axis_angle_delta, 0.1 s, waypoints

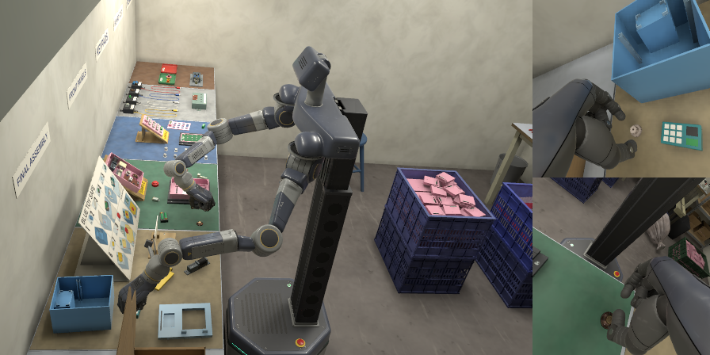R 413 -30 59, 0 0 -100, -100 5 0, 8, tips 18 31 106, 18 63 108, 6 43 74, -10 40 66, -21 39 60. L 621 522 81, -1 -1 -100, -89 -45 1, 18, tips 15 -24 124, 15 -70 126, 6 -43 74, -10 -40 66, -21 -39 59. Base. Camera 459 1558 1255, -16 -83 -53, -99 10 13

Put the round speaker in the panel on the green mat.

right position: 0.2 2.0 -1.5; rotation: 0.03 0.00 1.00 17.7; gripper: 0.9; thumb: 0.0 -0.1 0.1; index: 0.0 0.0 0.0; middle: 0.0 0.0 0.0; ring: 0.0 0.0 0.0; little: 0.0 0.1 0.0
left position: 0.9 2.2 -2.9; rotation: 0.14 -0.20 0.97 2.3; gripper: 1.8; thumb: 0.0 0.0 0.0; index: 0.0 0.0 0.0; middle: 0.0 0.0 0.0; ring: 0.0 -0.1 0.0; little: 0.0 0.0 0.0
base: 0.0 0.0 0.0
